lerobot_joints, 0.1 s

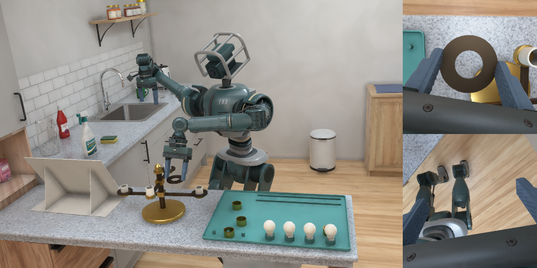R joints 154 55 -115 108 -48 108 -129, 330 -261 437, 0 0 -100, 0 -100 0, 110. L joints 104 38 -100 87 -100 80 68, 593 222 243, 37 12 -92, 32 -95 1, 66. Torso joints 423. Base. Camera 1530 1430 920, -64 -70 -32, -72 69 -9
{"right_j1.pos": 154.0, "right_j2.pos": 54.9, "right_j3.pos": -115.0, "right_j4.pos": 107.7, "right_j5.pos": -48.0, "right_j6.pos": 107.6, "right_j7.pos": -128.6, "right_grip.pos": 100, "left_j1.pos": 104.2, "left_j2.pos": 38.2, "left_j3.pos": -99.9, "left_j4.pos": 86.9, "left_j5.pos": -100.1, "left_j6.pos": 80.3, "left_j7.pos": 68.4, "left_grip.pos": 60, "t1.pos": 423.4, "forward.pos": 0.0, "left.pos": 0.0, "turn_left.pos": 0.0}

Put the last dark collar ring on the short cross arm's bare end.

{"right_j1.pos": 153.9, "right_j2.pos": 55.1, "right_j3.pos": -115.0, "right_j4.pos": 107.9, "right_j5.pos": -48.1, "right_j6.pos": 107.5, "right_j7.pos": -128.6, "right_grip.pos": 100, "left_j1.pos": 101.7, "left_j2.pos": 27.3, "left_j3.pos": -99.7, "left_j4.pos": 74.9, "left_j5.pos": -99.9, "left_j6.pos": 77.3, "left_j7.pos": 64.5, "left_grip.pos": 54, "t1.pos": 424.4, "forward.pos": 0.0, "left.pos": 0.0, "turn_left.pos": 0.0}
